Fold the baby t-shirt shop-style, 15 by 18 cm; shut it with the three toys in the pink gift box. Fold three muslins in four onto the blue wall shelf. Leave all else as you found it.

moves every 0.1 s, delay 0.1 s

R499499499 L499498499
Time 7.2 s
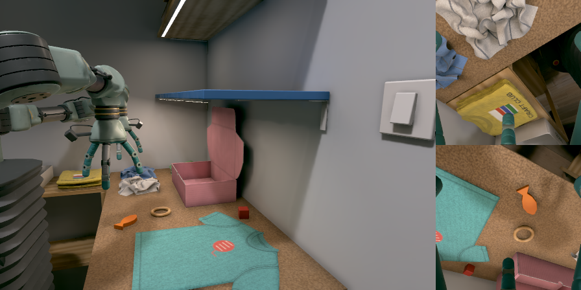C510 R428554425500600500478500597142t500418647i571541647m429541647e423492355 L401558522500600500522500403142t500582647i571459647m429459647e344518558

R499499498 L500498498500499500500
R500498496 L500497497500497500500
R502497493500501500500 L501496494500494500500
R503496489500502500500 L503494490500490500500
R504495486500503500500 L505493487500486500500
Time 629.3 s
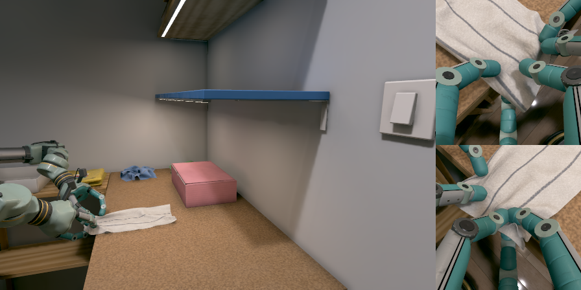C510 R407594433537557573564541435000t500494648i506502649m491505649e377539323 L404595450573557463486459410023t500522645i516491645m484491645e323561531

L497497500t500497501i498501501m503501501
Lt500495500i497502500m503502500
L498497500t500494500i496502500m504503500
L497497500t500495500i496502500m504502500
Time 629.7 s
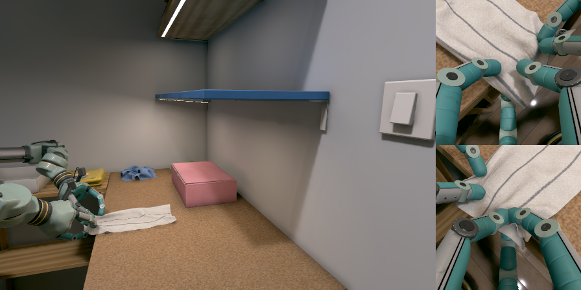C510 R407594433537557573564541435000t500494648i506502649m491505649e377539323 L403595450573557463486459410018t500518647i515491646m486492647e322561532

Lt500498499i498501499m502501499e500496500
L497498501t500491496i489506495m511506494
L497499501t500495500i496502500m504503500
Lt500497501m502501501
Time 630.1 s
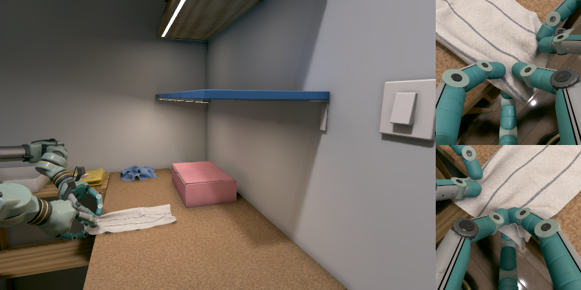C510 R407594433537557573564541435000t500494648i506502649m491505649e378539323 L402594451573557463486459410004t500511645i509495644m492495644e322560532

Lt500499502i499500502m501501502
Lt500496500i497502500m504502500
Lt500495500i496502500
L499499500t500494500i495502500m506503500
Lt500493499i495502500m506504499
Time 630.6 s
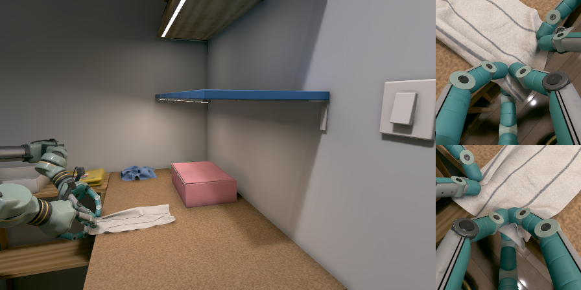C510 R407594433537557573564541435000t500494648i506502649m491505649e378539323 L402594451573557463486459410003t500509648i508496647m492495648e322560532

Li493503499m503503498
Lt500497498i492504498
Lt500486492i484509490m517511489
Lt500478486i475514480m528517480
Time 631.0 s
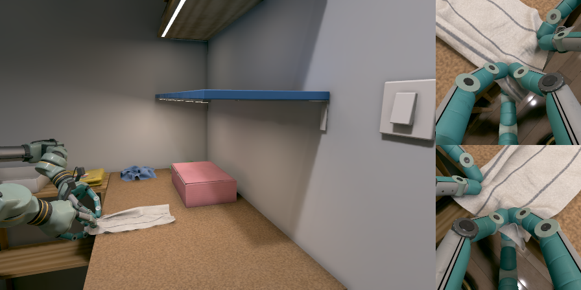C510 R407594433537557573564541435000t500494648i506502649m491505649e378539323 L402594451573557463486459410001t500508648i506496649m490495649e322560532

Lt500472482i469517472m536520471
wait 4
R500493499 L499494500
R501488498e498486502 L500488501
R502484498 L501484501
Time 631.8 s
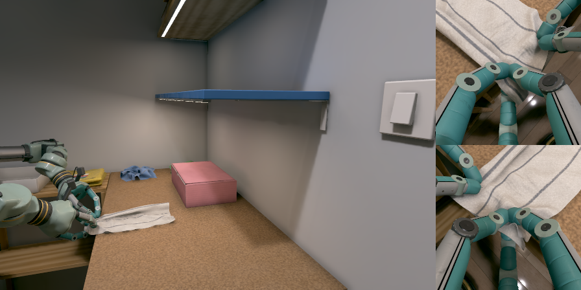C510 R407594433537557573564541435000t500494648i506502649m491505649e377538323 L402594451573557463486459410000t500506648i506498648m491495649e322560532

R502484498 L501483501
R502484498 L502483501
R503484498 L502484501
R503484498 L501484501
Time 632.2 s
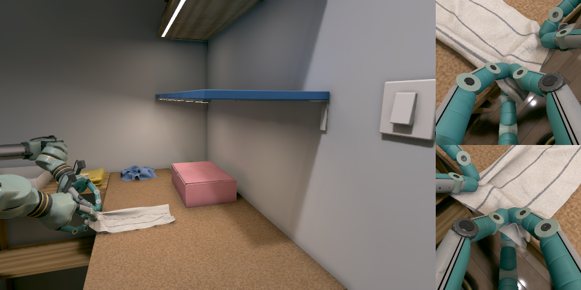C510 R408588432537557573564541435000t500494648i506502649m491505649e376532323 L403588451573557462486459410000t500506648i506498648m491495649e322556533

R502485498 L501485501
R501489498 L500490501
R500495499
L499498501
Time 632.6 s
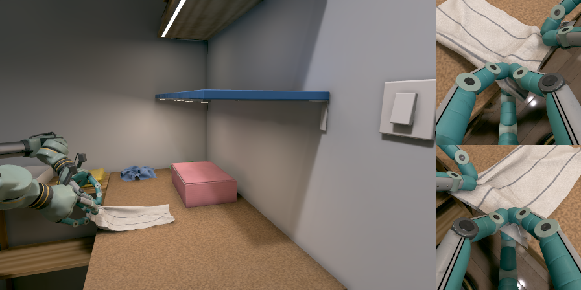C510 R410583432537557573564541435000t500493648i506502649m491505649e375527323 L403583452573557462486459410000t500507648i506498648m491495649e322553533

hold
hold
hold
R500495500 L500496500
R502492501 L501492501
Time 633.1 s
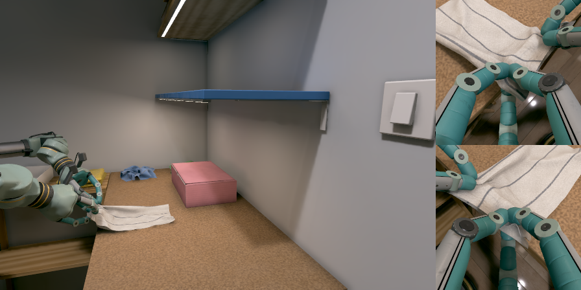C510 R410583432537557573564542435000t500493648i506502649m491505649e375527323 L404583452573557462486459410000t500507648i506498648m491495649e322553533

R504484503501501499500 L504485503499499499500
R506478504 L506478504499499498500
R507472506502501498500 L507471505499499497500
R507468508502501498500e496480509 L507467506499498497500
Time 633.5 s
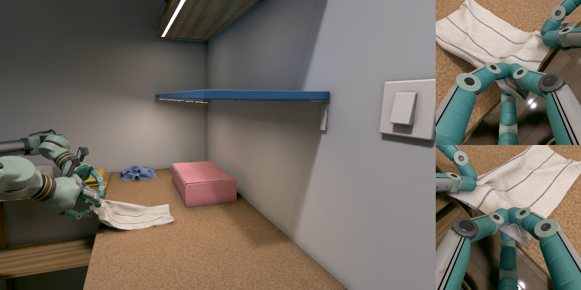C510 R412577433538556573564542435000t500493648i506502649m491505649e374524324 L406577453574556463486459410000t500507648i506498648m491495649e322551533

R507466509503502498500e496481510 L507466507499498497500
R506465509503503498500e495481509 L507465508499497497500
R505465509504503498500e496485508 L506465509498497496500e497483500
R504465509504503498500e496486508 L504465509498497496500e497484501
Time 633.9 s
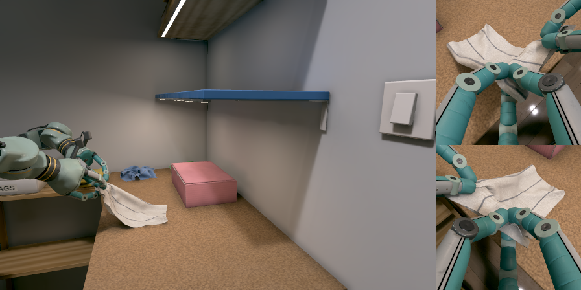C510 R415565437542552574563542435000t500493648i506502649m491505649e372517327 L409565456577552464487458410000t500506648i506498648m491495649e322545533

R503464510504503497500e497487508 L503464509498497496500
R503464510504504497500e497488509 L503465509498497496500
R502465510504504497500e497489509 L502464510498497495500
R500465510504503498500e496488509 L501465510499497496500
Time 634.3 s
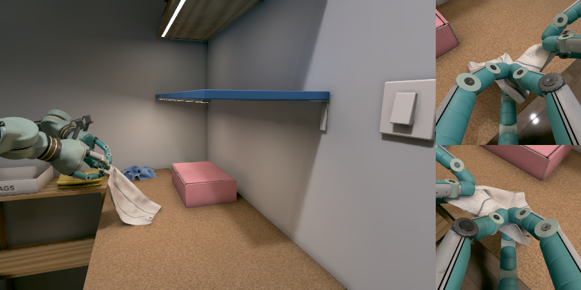C510 R417551440547547575561544434000t500493648i506502649m491505649e371511329 L411551460581547466488456411000t500506648i506498648m491495649e320539533

R499465509504503498500e495486509 L499464510499497496500
R498465509503502498500 L498465509499497496500
R498465509503502498500 L498465509498497496500
R497465510503502498500 L498465509498498497500
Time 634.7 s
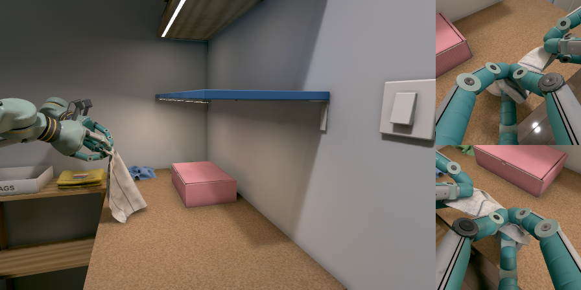C510 R417538444550543575560545434000t500493648i506502649m491505649e368505332 L411538464585542468489455411000t500506648i506498648m491495649e317534534

R497465510503503498500 L498465510499498497500
R497465510503503497500 L497465510499498497500
R497465510503502498500 L497465510499498496500
R497466510503502498500 L497465509499498497500
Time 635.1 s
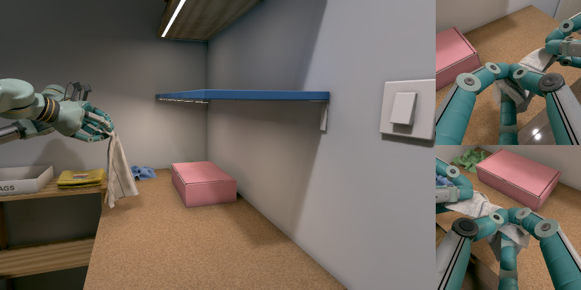C510 R417525449554538575559546434000t500494648i506502649m491505649e366499336 L410525468587538470490453412000t500506648i506498648m491495649e315529534

R497468509503502498500e492486513 L497467509500498497500
R496472508 L497471507500498498500
R497479505501501499500 L497479505500498498500
R498485504501501499500 L498486503
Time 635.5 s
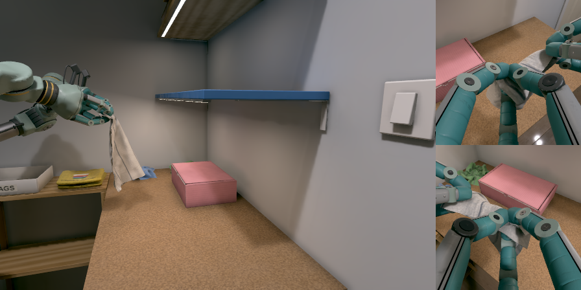C510 R416513453556535575559547434000t500494648i506502649m491505649e362493341 L410513472590535472491453412000t500506648i506498648m491495649e313523533

hold
hold
hold
hold
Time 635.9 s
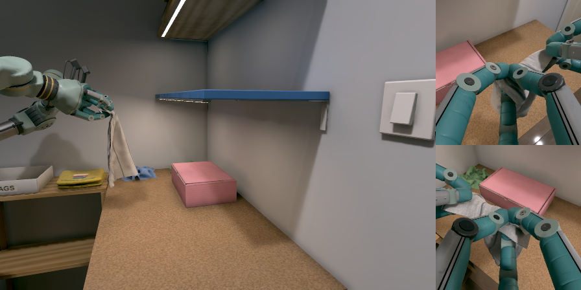C510 R416511453557534575558547434000t500494648i506502649m491505649e361492342 L410512473590535473491453412000t500506648i506498648m491495649e313523533

hold
hold
L499498498
hold
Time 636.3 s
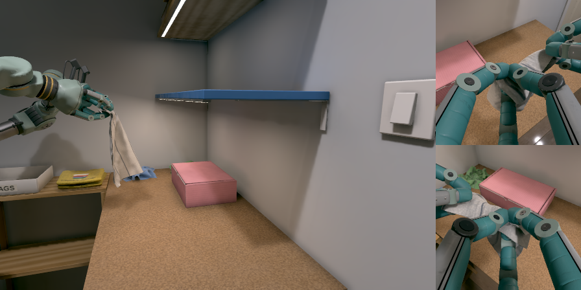C510 R416511453557534575558547434000t500494648i506502649m491505649e361492342 L410512473590534473491453412000t500506648i506498648m491495649e313523533

hold
hold
hold
hold
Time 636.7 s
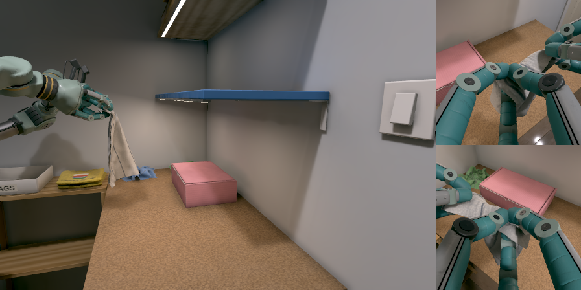C510 R416511453557534575558547434000t500494648i506502649m491505649e361492342 L410511472590534473491453412000t500506648i506498648m491495649e313523533

hold
hold
hold
hold
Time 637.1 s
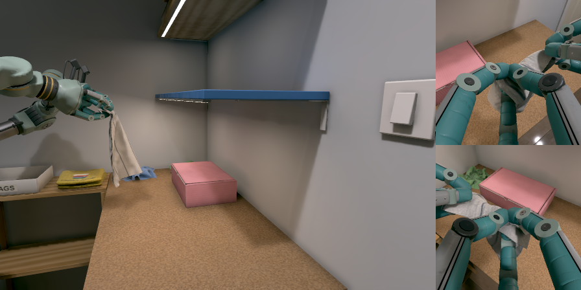C510 R416511453557534575558547434000t500494648i506502649m491505649e361492341 L410511472590534473491453412000t500506648i506498648m491495649e313523533

hold
hold
hold
hold
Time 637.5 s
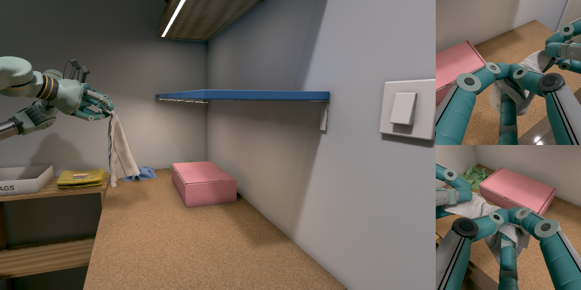C510 R416511453557534575558547434000t500494648i506502649m491505649e361492341 L410511472590534473491453412000t500506648i506498648m491495649e313523533

hold
hold
hold
hold
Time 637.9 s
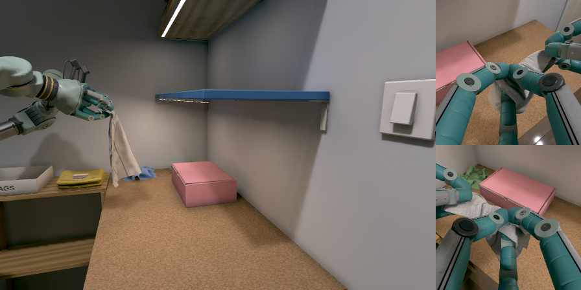C510 R416511453557534575558547434000t500494648i506502649m491505649e361492341 L410511472590534473491453412000t500506648i506498648m491495649e313523533

hold
R499496499 L499496499
R499490499e502494501 L499490499e501492500
R498482499e502486501 L499483498e501484500
R498475498e502478501 L499475498e501477500
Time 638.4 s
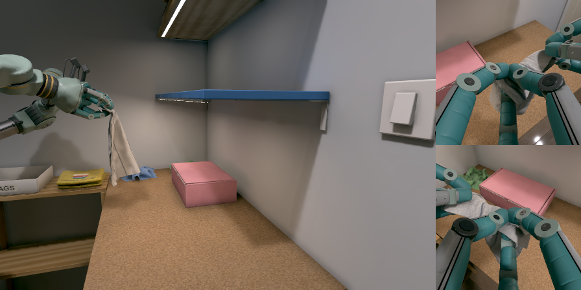C510 R416508453557534575558547434000t500494648i506502649m491505649e361490342 L410508472590534472491453412000t500506648i506498648m491495649e313520533

R499471498e501476501 L498471499e502475499
R499469498e500475502 L499469499e502474498
R499472499e501477502 L499472499e502476499
R499474499e501478502 L499474499e502477499
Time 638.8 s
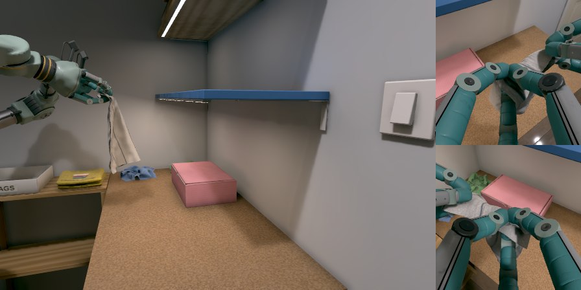C510 R416499453557534575558547434000t500494648i506502649m491505649e361482341 L410499472590534472491453412000t500506648i506498648m491495649e313512533

R499477499e502479502 L499476499e501478500
R499477499e502479502 L499476499e501479500
R499477499e502479501 L499476499e502479500
R499475499e502479501 L499475499e502478500
